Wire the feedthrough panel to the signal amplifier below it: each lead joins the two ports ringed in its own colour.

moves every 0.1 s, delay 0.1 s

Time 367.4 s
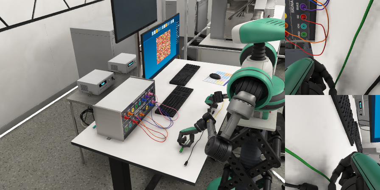C529 R611753658545581538435500576000t517539608i519553609m506543574r490540566l478539559e690708634 L544752552465573442585499448000t517461607i519448608m507456573r490459565l479461559e573700484

Rm500500497l501501497 Lm500500497r500500497l500500497
Rm500500497r500500497 Lm500500497
Rm500500497r500500497l501500498 Lm500500497r500500497l500499498
Rm500500497l500500498 Lm500500497r500499498
Rm500500497r500500497l500500498 Lr500499498l500499499
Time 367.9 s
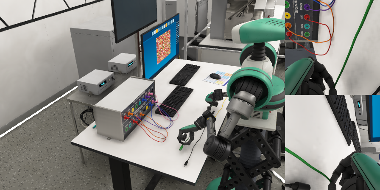C529 R611750658545581538436500577000t518539607i519552608m507543569r490540562l479540556e690708634 L543749552464573442585500448000t517461607i519448608m507456568r490460560l479461555e572699483

R495496499500498500500m500500497l500500498 L498498501500501500500l500499499
R488491498501496500500m500500497r500501497l500501498 L494493503500503501500r500499499
R479485494502493500500m500500497l500501498e485505507 L488488505499506501500
R471482490502489500500m500501498l500501498 L484485506499509501500
R466482486503485500500m500501498r499501498 L481484506498512501500
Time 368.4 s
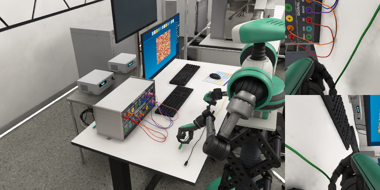C529 R607747657543580541431499573000t518539607i519552608m507544565r490541558l479540553e686710635 L541746554461572443583500444000t517461607i519448608m507456566r490458558l478459553e570698483

R463484482504482500500l500501499 L480485506498514501500
R464487479504481500500m500501499 L480487506498514501500
R466490478503481501500r500502499 L480489506499514501500t501494497i501505497m500499499
R468493478503481501500 L481491506499514501500t501493496r500499499l500500499
R470495478503481502500 L480493505499515502500t501494497m500499499
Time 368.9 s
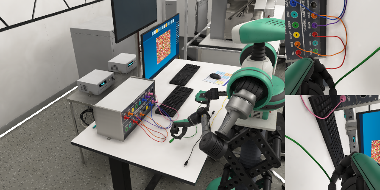C529 R587739648527577558413495548000t518539607i519552608m507545563r490542556l478542551e675713637 L530739557447570451567499426000t517461607i519448608m507456566r490458558l478459553e566691478

R471496477503481502500 L480496504498515502500m500500499
R472497477503481502500 L480497504498514502500t501493496i502506496m500500498r500500499l500499499
R472498478503481503500e489498508 L481499504499514501500t501492495i502507495r500500498
R473500478503481503500e489498510 L481500503499515501500t501491495i501508495
R474501478503481503500 L481502503499515502500t500491495i499508495
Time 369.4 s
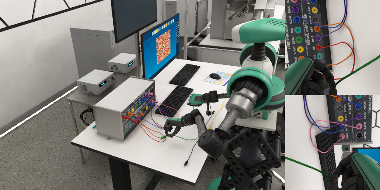C529 R571737637503573568402490516000t518539607i519552608m507545563r490543556l478542551e668713640 L520737561434566465546498411000t519461607i522449608m507455563r490457557l478458552e564683473

R475501478502481503500 L482503503499514502500t500491495
R475501478502481503500 L481502504500514502500
R475502478502481503500 L481502504500515502500t501492496i500507496
R474502479502481503500 L482502505500515502500
R473502479501481504500 L482502505499514502500t502491495i502508495
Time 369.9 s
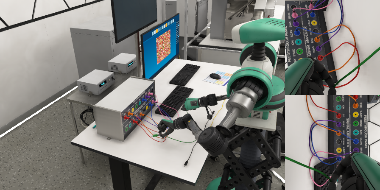C529 R556737625476569569403485481000t518539607i519552608m507545563r490543556l478542551e663713643 L509738564425563482521498402000t517461607i519449608m507455563r490457556l478458551e563677469

R472502480501481504500 L482503505500514502500t502492496i502507496r499499500
R472502481500480504500 L481503506500515502500t502491495i502508495
R470502483500480504500 L481503506500515502500
R468502484500481504500 L480502507500514502500
R466502486500481504500 L480503507500514502500t502492495i502507495
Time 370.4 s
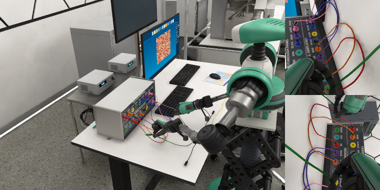C529 R540738614450565557416480449000t518539607i519552608m507545563r490543556l478542551e655711647 L499739568420560502495498400000t517460607i519449608m507455563r489457556l478458551e561674469

R464502487499481504500 L480503508500515502500t501495497i501505497
R462503490499481504500 L479503508500515502500i501504497
R459503493499481504500 L478502509501514502500m500500501r500501501
R456503497499480504500 L477502509501514502500i501505497
R453502502498481503500 L476503510501514502500i501504497l501501501
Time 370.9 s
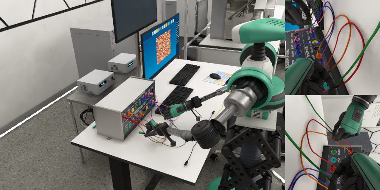C529 R520739607429560537439475424000t518539607i519552608m507545563r490543556l478542551e640706652 L488741573421556523470497405000t516461607i519449608m507455563r489457556l478458551e555671475

R455502507498484503500 L476503510500512502500r500500501
R461501510498487502500 L479503510500508501500m499500501
R469501511498491502500 L483501508500505500500
R477499511499496501500 L487501506
R487500507t501508496i502492496 L492500504
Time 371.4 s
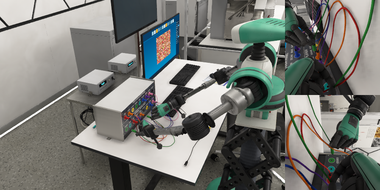C529 R499740609419556516463471412000t518539607i519552608m507545563r490543556l478542551e619692656 L477742579425554538453497412000t517461607i519448608m506455565r490458558l478459552e547669486

Rt500506497i501495497
R499500500t500505497m500500501r500499501
Rl501500501
Rm500499502
Rr500500501
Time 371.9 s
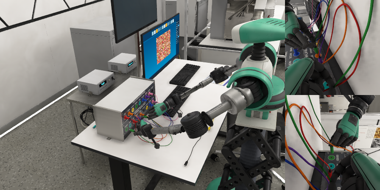C529 R495741611419556515463471412000t517539607i519552608m507545563r490543556l478542551e616690655 L475742580425554538453497412000t517461607i519448608m506455565r490458558l478459552e546669488

hold
hold
Rt501506497m500501499r500500499 L498501503
L496502506
Ri501494497l500500499 L495503508
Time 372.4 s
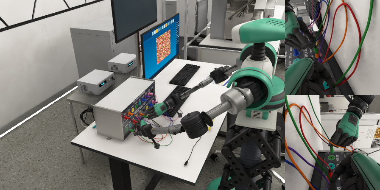C529 R495740611419556515463471412000t517539607i519552608m507544564r490543557l479542552e616690655 L475742580425554538453497412000t517461607i519448608m506455565r490458558l478459552e546669489

Rm500500499 L495502507
L495501503
Rt501507496i501494496 L495500499
Rr499501499 L495500497
L495499497
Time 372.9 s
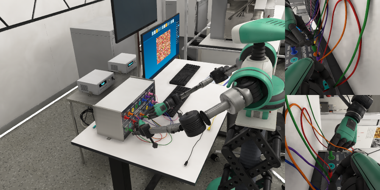C529 R495741611419556515463471412000t517539607i519552609m507545563r490542556l478542551e616690655 L472743582425554538453497412000t517461607i519448608m506455565r490458558l478459552e545670493

L495499497
Ri501493496 L495500498
L497500499
Rt501508496
Li500505498
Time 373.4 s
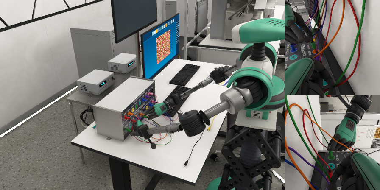C529 R495741611419556515463471412000t517539607i519552608m507545563r489543556l478542551e616690655 L470743581425554538453497412000t517461607i520448608m506455565r490458558l478459552e545670494

hold
Ri502493495 Lt502494497i501506497m500500501l500500501
Rt501508495 L500498502t502489494i502510494r500500501
Ri501492495 L499497504t504482489i504516489
L499497505t505476482i505521482m500500499r500500499l501500499
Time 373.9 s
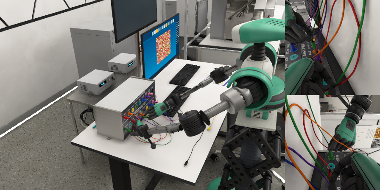C529 R495741611419556515463471412000t519539607i522552609m507545563r489543556l478542551e616690655 L470743581425554538453497412000t517461607i519449608m506455565r490458558l478459553e545670494

Rt500509495 L499496505t505474480i506523480
L496497505t506472477i507524477m500500498r500499498l500499498
Ri501492495 L494498504t506471476i507525476
L492499504r500499499
L491499504
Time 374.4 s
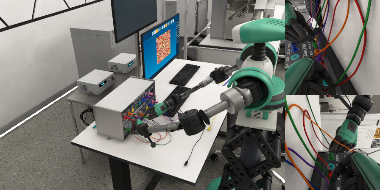C529 R495740611419556515463471412000t518539607i520552608m507545563r489543556l478542551e616690655 L470742583425554538453497412000t517460606i519450607m506455564r490457557l478458551e545670495

L490499505r500500499
L489498506
L490499505m500499499
L488498505
L486499505
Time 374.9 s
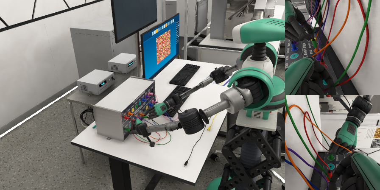C529 R496740611418556515464471412000t517539607i519552608m507545563r489543556l478542551e616690655 L468742584425554538452497412000t518459605i519449606m506455563r490457556l478458551e544670497

L484498506i506525478
L482498507t505473479
L481498508
L497502502500500500500i506526480
Li506526481
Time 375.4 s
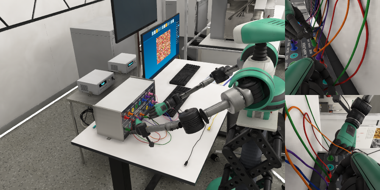C529 R496740610418556515464471411000t517539607i519552608m507545563r489543556l478542551e616690654 L468742584426554539452497412000t518458603i520448604m506454562r490457556l478458551e544670499

Li506526479
hold
hold
Lt505474478
L495500502
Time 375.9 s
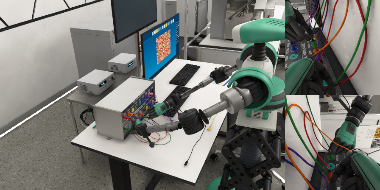C529 R496740611418556515463471412000t517539607i519552608m507545563r489543556l478542551e616690655 L468743584426554539452497412000t518458605i520448606m506454562r490457556l478458551e544670497

L499500500
L504501498
L505502498
L504501499t505476480i506525480
Lt504478482i505523482
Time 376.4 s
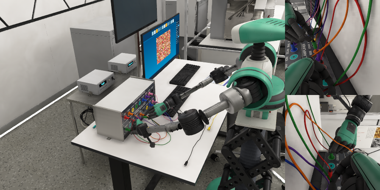C529 R495741611419556515463471412000t517539607i519552608m507545563r489543556l478542551e616690655 L469743583425554539452497412000t517457606i519448607m506454562r490457556l478458551e544670496

Lt505476479i506525479
Lt506473475i507526475
Lt506472475i507526475
L500499500
hold
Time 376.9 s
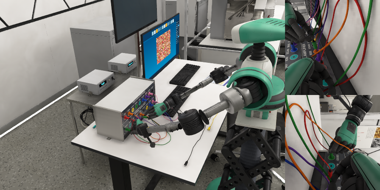C529 R495741611419556515463471412000t517539607i519552608m507545563r489543556l478542551e616690655 L469743583426554539452497412000t517458606i519448608m506455562r490457556l478458551e544670495

hold
L501500499
hold
L502500499t506473476i507526476
R501499499 L503501498t504482485i505518485m500500502r500501502l500501501
L504501497t501499496i501501496m500501507r500502506l501502505
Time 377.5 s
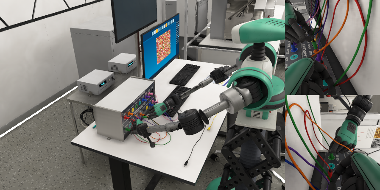C529 R495741611419556515463471412000t517539607i519552608m507545563r489543556l478542551e616690655 L469743583426554539452497412000t517458606i519448608m506455562r490457556l478458551e544670495

L504501498t501510501i499489500m500503509r500501506l501503506
Lt500512502i498487500m500501508r500501504l501502507
Lt501513502i498488501m500500505r500500502
Lt500506500i499495501m500500502r500500502l500500502
Lt500501499i500500501m500500502r500500502l500500501
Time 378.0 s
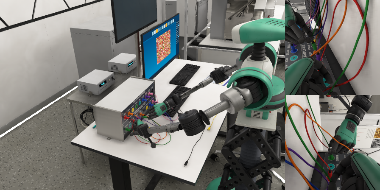C529 R495740611419556515463471412000t517539607i519552608m507545563r489543556l478542551e616690655 L470743583426554539452497412010t518471608i518435608m506456573r490459563l479461559e545670494

R500499500 Lt500498499i500502500r500500502
R500497499 Lr500500502
R500495498501500500500 L503499499
R501494498502501500500 L508499496r500501501
R501492497502501499500 L514499493r500501501
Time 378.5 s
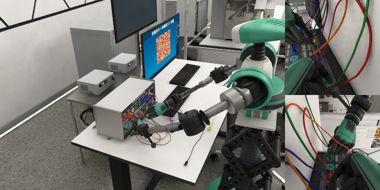C529 R495739610419556516463472411000t517539607i519552608m507545563r489543556l478542551e616690655 L471743582426554539452497412008t518470606i518436608m506457574r490459565l478461560e545670494

R501491497502502499500 L522498489501500500500
R501489496503502499500 L530496485503500501500
R501488496503502499500 L537494480505501502500
R500485496504502499500 L542491478507501502500
R500485495504502499500 L544487477508501501500
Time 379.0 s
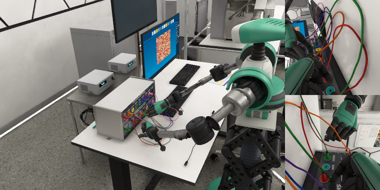C529 R496734609420557521460477411000t517539607i519552608m507545563r489543556l478542551e615687657 L485741575425551542452501412008t518470606i518436608m506457574r490460566l478461560e551671480

R500485495504503499500 L541481477508501501500
R500485496504503498500 L535472479507501500500
R499485497505502498500 L526463483507502498500
R498486497504502499500 L510456489507502496500
R497488497503502499500 L493455495506502494500
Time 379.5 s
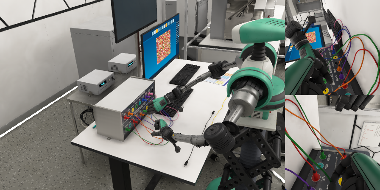C529 R496726607423557529456485412000t517539607i519552608m507545563r489543556l478542551e612681659 L503727564427547549450513414008t518470606i518436608m506457574r490460566l478461560e566666460

R497489498503502499500 L475464503505502493500
R496490499 L462479510504502492500
R495493500502501499500 L457496515503502491500
R495494501 L458507516502502492500
R495495502 L465511514501502493500
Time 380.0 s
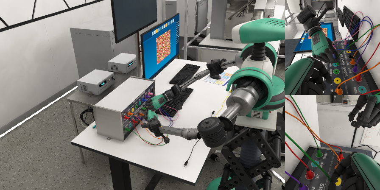C529 R494722606425556534453490412000t517539607i519552608m507545563r489543556l478542551e609677659 L488716568435552555450525417008t518470606i518436608m506457574r490460566l478461560e560662464

R496497502 L472510512500502494500
R497497501 L479508509
R497498501 L486506507500500498500
L493503503
L498501501
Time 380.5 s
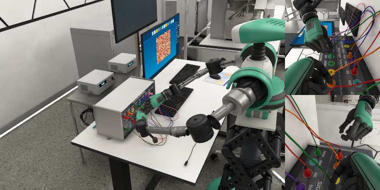C529 R491720607425556534453490412000t517539607i519552608m507545563r489543556l478542551e607675658 L476720574441557557450530419008t518470606i518436608m506457574r490460566l478461560e551667478

hold
hold
R497499499
R492498499
R490497499
R490497500
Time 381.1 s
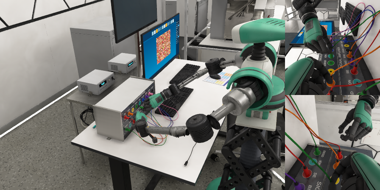C529 R490720607425556534453490412000t517539607i519552608m507545563r489543556l478542551e606675657 L476720574441557557450530419008t518470606i518436608m506457574r490460566l478461560e550667479

R494498502
R497499505
R499500506
R499500506
R499500506
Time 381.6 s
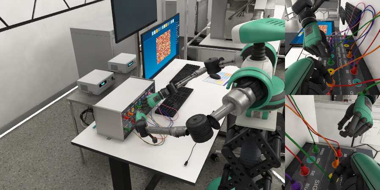C529 R487720608425556534453490412000t517539607i519552608m507545563r489543556l478542551e604673656 L476720574441557557450530419008t518470606i518436608m506457574r490460566l478461560e550667479

R499499505
R499499504
hold
hold
hold
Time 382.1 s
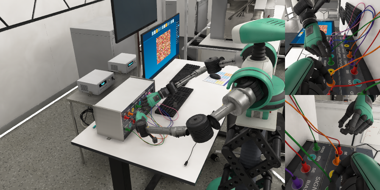C529 R487720610425556534453490412000t517539607i519552608m507545563r489543556l478542551e605673657 L476720574441557557450530419008t518470606i518436608m506457574r490460566l478461560e550667479

R497501500t502516490i503485490m500500501r500499501l500500501
R496502500t504525481i505478481m500500502
R495502501t506529475i507474475m500500501r500500501
R494501503r500501500
R493500505m500500499r500501499l501500499
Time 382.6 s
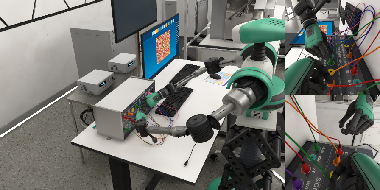C529 R486720610425556534453490412000t518540606i519551608m507545564r490542557l478542552e604673656 L476720574441557557450530419008t518470606i518436608m506457574r490460566l478461560e550667479

R493500506
R492500508
R491501509
R491501508
R490501509
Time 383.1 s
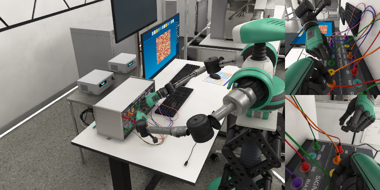C529 R485720611424556533453490412000t518541606i519552607m507545563r490543556l478542551e603672655 L476720574441557557450529419008t518470606i518436608m506457574r490460566l478461560e551667479

R489500511t505527477m500500499
R487500513i507474477
R486500514
R484500515
R483500516t505527479i507474479
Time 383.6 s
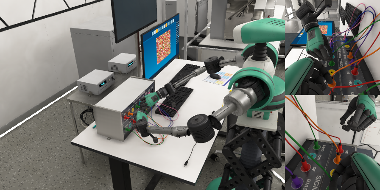C529 R484720611424557533454489412000t518542604i519552606m507545562r490543556l478542551e602671654 L477720573440556557450529419008t518470606i518436608m506457574r490460566l478461560e551667479

R496503502500500499500i506474480
hold
Ri507474478
Ri507473478
hold
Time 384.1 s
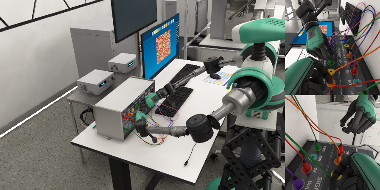C529 R484721611424557532455489412000t518542605i519553606m507545562r490543556l478542551e603672655 L476720574441557557450529419008t518470606i518436608m506457574r490460566l478461560e550667479

hold
R499501500
R503501497
R503501496t505526477i507473477
Ri507473476
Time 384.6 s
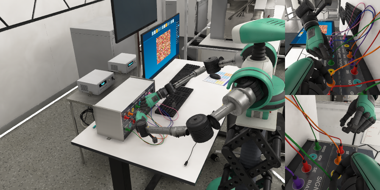C529 R485721611425557533454490412000t518542606i519553607m507545562r490543556l478542551e603672655 L476720574441557557450530419008t518470606i518436608m506457574r490460566l478461560e550667479

Rt505526476
hold
Ri507473476 L502499499
R502500498t504519485i505480484m500500503r500499502l500499501 L508497496
R503499497t501504495i501496495m500499506r500497504l501499503 L516495491500499500500
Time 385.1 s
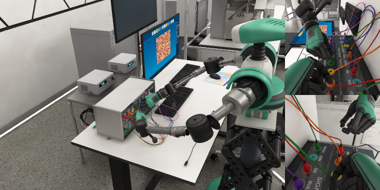C529 R485721610425557533454490412000t518543606i519553608m507545562r490543556l478542551e603672655 L476720574441557557450530419008t518470606i518436608m506457574r490460566l478461560e551667479

Rt500490500i499509500m499500507r500498508l501498507 L521498486499493500500
R504499497t500487501i499512500m499499505r500499505l500499505 L523504484498488500500
R509498495t500487501i498512500m500500502 L521510484497484500500
R515497495t500494501i499505501m500500502r500500502l500500502 L517512486497483500500
R524497495500504500500t500499500m500500505l501499502 L516512489496483500500
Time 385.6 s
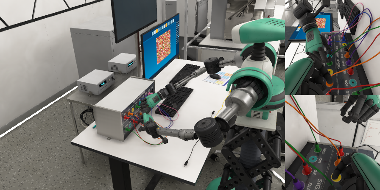C529 R487721609425557532454490412008t518531607i518563607m506544570r490541563l478540557e604673656 L485722567433558546463527411008t518470606i518436608m506457574r490460566l478461560e558664467

R533498496499508499500t500502500r500500502l501499502 L517509490496483499500
R542499502499513498500i500499500m500500502r500500502 L518507490496482499500
R546500508499516497500m500500501l500500501 L518505490497482499500
R545503513499518497500 L518505490497482499500
R542506517499519497500e522513508 L516504490497482498500
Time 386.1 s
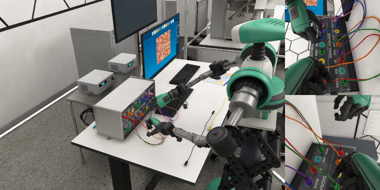C529 R505720609433560543440490421008t517531607i517564608m506544574r490541566l479539559e616682662 L494727560424562519493522403008t518470606i518436608m506457574r490460566l478461560e570672460

R538508520499520496500 L515504491497482498500
R535508521498520496500 L515503491497482498500
R534508520498519497500 L516503491497482498500
R534508518498519497500 L516502491498482498500
R534508516498519497500 L517502492498482498500
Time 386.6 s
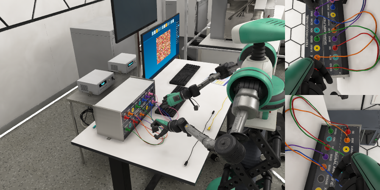C529 R526724619454565560417491445008t517531607i518564608m506543574r490541566l479539560e627688665 L502729553425565491525516405008t518470606i518436608m506457574r490460566l478461560e578680459

R534507515498519497500 L516502492498482498500
R534506514498519497500e510507499 L516503492498482497500
R534506513497519497500e509506499 L516502491498482497500
R534506512497519498500 L516502491498483497500
R534507512497520498500 L517502491498483497500
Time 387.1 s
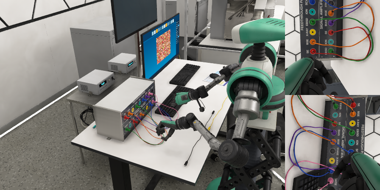C529 R545727627479570568403494476008t517531607i518564608m506543574r490541566l479539560e634693665 L511730548435568466555512417008t518470606i518436608m506457574r490460566l478461560e584690464

R535506511497520498500 L517502491498482497500
R536505510497519498500 L518502491499482496500
R537505510497519498500 L518502491499482496500
R538506509497519498500 L518503490499482497500
R539506508497519499500 L519503489499482497500
